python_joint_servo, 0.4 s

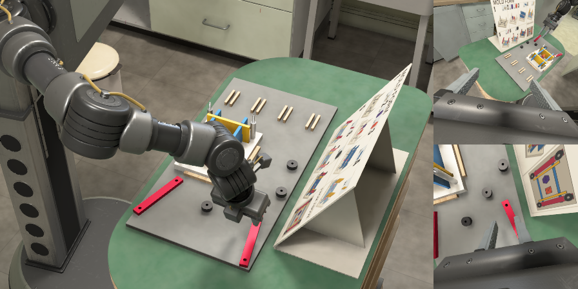R joints 99 42 -125 84 -43 22 -121, 589 -313 71, 7 36 -93, 98 -21 -1, 36. L joints 50 74 -25 111 -67 21 -107, 510 370 295, 43 -68 -59, -85 -53 0, 110. Torso joints 807. Base. Camera 821 -1314 1246, -21 70 -68, 96 28 -1
right.servo_j([1.729, 0.741, -2.184, 1.475, -0.758, 0.376, -2.108])
right.gripper.move(0.036)
left.servo_j([0.868, 1.297, -0.435, 1.935, -1.170, 0.367, -1.872])
left.gripper.move(0.110)
torso.move(0.807)
base.move(0.000, 0.000, 0.000)

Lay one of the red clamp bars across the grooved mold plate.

right.servo_j([1.676, 0.664, -2.221, 1.252, -0.788, 0.548, -2.425])
left.servo_j([0.871, 1.296, -0.435, 1.934, -1.174, 0.369, -1.871])
torso.move(0.806)
